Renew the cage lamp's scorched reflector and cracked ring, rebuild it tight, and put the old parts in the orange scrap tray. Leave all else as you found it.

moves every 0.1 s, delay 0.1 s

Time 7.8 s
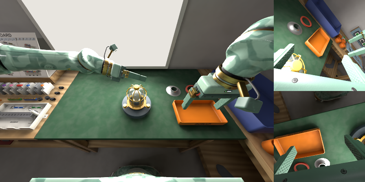C548 R557574294500600499400500499110e625532272 L500572328589546501523459412110e392527291 E500549

L461530482522527520500e492497493
L459528486518525519500e492497493
L459526491515522518500e492497493
L459522493513520517500e494497494
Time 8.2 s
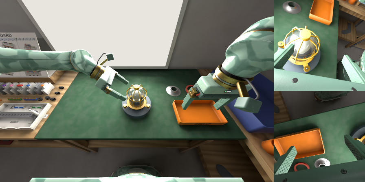C548 R557574294500600499400500499110e625532272 L485583322573568489497487401110e389526288 E500549

L461519495510518516500e494496494
L465515497508515514500e498496497
L469512499506512512500e497496496
L474508499505510510500e498497497
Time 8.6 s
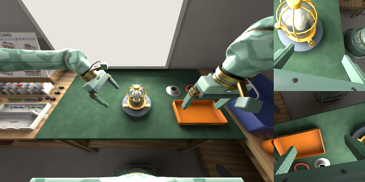C548 R557574294500600499400500499110e625532272 L469592321552584484473499404110e386526285 E500549

L480506499504508508500e498499498
L486504499502505506500e499499499
L492502500501502504500e499499499
hold
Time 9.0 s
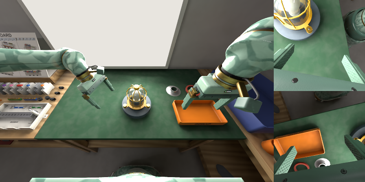C548 R557574294500600499400500499110e625532272 L460594320541590484463500407110e385525284 E500549

L500499499500500500500
hold
hold
L508506501500500500460
L517514503500500500460
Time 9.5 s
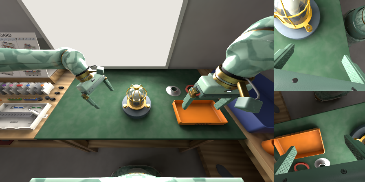C548 R557574294500600499400500499110e625532272 L460594320541590484463500407110e385525284 E500549

L524521505500500500460
L527525504500500500461
L523523502
L515517500
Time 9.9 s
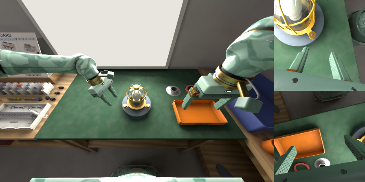C548 R557574294500600499400500499110e625532272 L470603322541590483463499407034e392529291 E500549

L507509499
hold
hold
hold
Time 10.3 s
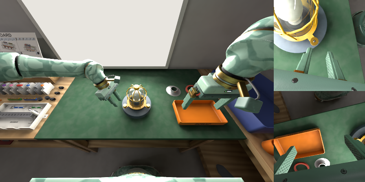C548 R557574294500600499400500499110e625532273 L474608322541590483463500407033e396532294 E500549

hold
L507505501
L513511503
L517514503
L516514503
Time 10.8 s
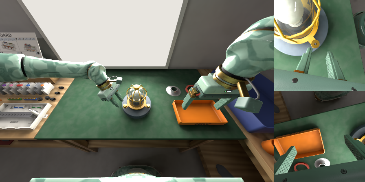C548 R558574294500600499400500499110e625532273 L477610323541590483463500407033e398533296 E500549

L512512501501500500500
L507510498
L503506499
L500501500500500500467
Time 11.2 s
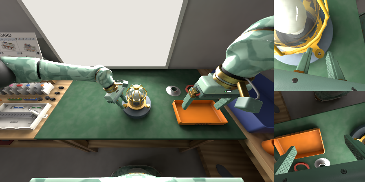C548 R557574294500600499400500499110e625532272 L482616323541590484463500407033e403537299 E500549

hold
L500499499
hold
L500500500500498500500
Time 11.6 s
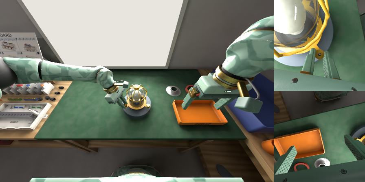C548 R557574294500600499400500499110e625532273 L482616323540590483463500407019e403537299 E500549

L500500500500487500500
L500500500501474500500e490491494
L500500500500466500500
L500500501500462500500e492493495
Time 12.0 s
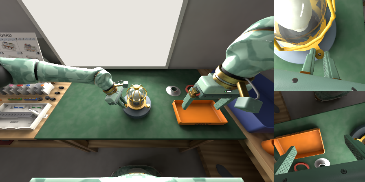C548 R557574294500600499400500499110e625532273 L483617324543590492481500402019e401536298 E500549

L500500500500460500500
L500500500500461500500
L500500500499460500500
L500500500499458500500
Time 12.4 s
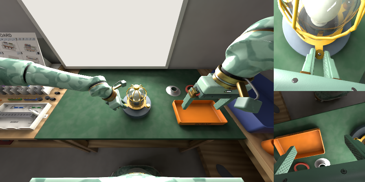C548 R557574294500600499400500499110e625532273 L482617324538590521546501411019e399535296 E500549

L500500500500457500500
L500500500500456500500
L500500500500459499500
L501499499500464499500e525505511
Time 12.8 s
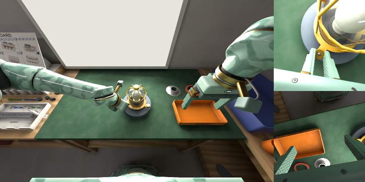C548 R557574294500600499400500499110e625532272 L482616324521590538587501450019e404539299 E500549

L501499499500475499500
L501499499500489499500
L501499499500497500510
hold
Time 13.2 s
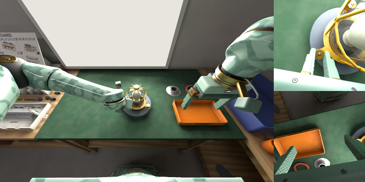C548 R557574294500600499400500499110e625532273 L482617324506590544599500487019e412540303 E500549

hold
hold
hold
hold
L499501500499513500500
